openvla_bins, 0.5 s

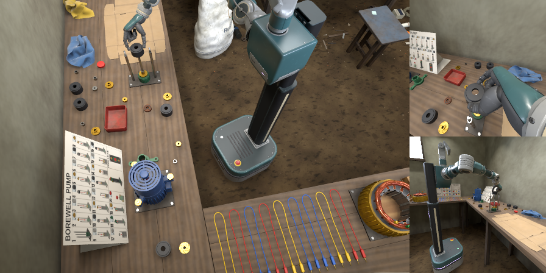R -316 -416 1288, 11 88 47, -98 18 -11, 35, tips 16 13 124, 15 81 125, 6 45 62, -10 43 56, -22 41 51. Base. Camera 2036, 3 -43 -90

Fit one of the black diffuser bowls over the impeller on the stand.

126 151 176 128 128 128 52 128 128 128 128 128 128 128 128 128 128 128 128 128 128 128 128 128 128
